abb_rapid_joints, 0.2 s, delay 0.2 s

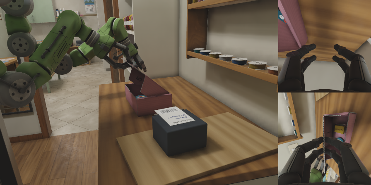R joints -44 -40 68 100 113 107 0, 466 -20 1043, 77 -2 -64, -64 2 -77, 0, tips 19 -8 145, 18 5 145, -18 5 145, -18 -8 146. L joints 0 -5 48 82 137 124 46, 586 197 957, 43 -1 -90, 1 100 -1, 47, tips 19 32 147, 18 -31 147, -18 -32 147, -18 31 147. Torso joints 719. Base. Camera 257 -815 1193, 28 90 -32, 95 -32 -6
T_ROB_R: MoveAbsJ [-43.6,-39.7,68.0,100.0,112.8,107.4,-0.1], vmax, fine, tool0;
T_ROB_R: g_MoveTo 0.0;
T_ROB_R: Set_thumb [18.7,-7.9,144.9];
T_ROB_R: Set_index [18.4,4.9,144.9];
T_ROB_R: Set_middle [-18.4,4.5,144.9];
T_ROB_R: Set_ring [-18.4,-8.2,145.7];
T_ROB_L: MoveAbsJ [0.2,-5.0,48.2,81.9,137.5,124.0,46.1], vmax, fine, tool0;
T_ROB_L: g_MoveTo 47.2;
T_ROB_L: Set_thumb [18.6,32.0,146.7];
T_ROB_L: Set_index [18.4,-31.3,146.9];
T_ROB_L: Set_middle [-18.4,-31.6,146.8];
T_ROB_L: Set_ring [-18.4,31.5,146.7];
Set_torso [718.8];
Set_base [0.0,0.0,0.0];

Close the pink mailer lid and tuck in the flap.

T_ROB_R: MoveAbsJ [-43.5,-38.8,66.1,101.0,112.8,107.5,-0.2], vmax, fine, tool0;
T_ROB_R: Set_thumb [18.7,10.4,134.7];
T_ROB_R: Set_index [18.4,-22.6,127.6];
T_ROB_R: Set_middle [-18.4,-21.9,127.6];
T_ROB_R: Set_ring [-18.4,22.8,125.8];
T_ROB_L: MoveAbsJ [-3.2,27.7,36.5,45.3,135.8,124.8,47.6], vmax, fine, tool0;
T_ROB_L: g_MoveTo 59.9;
T_ROB_L: Set_thumb [18.6,39.7,146.7];
T_ROB_L: Set_index [18.4,-40.1,146.9];
T_ROB_L: Set_middle [-18.4,-40.0,146.8];
T_ROB_L: Set_ring [-18.4,40.0,146.7];
Set_torso [721.7];
Set_base [0.1,0.0,0.0];
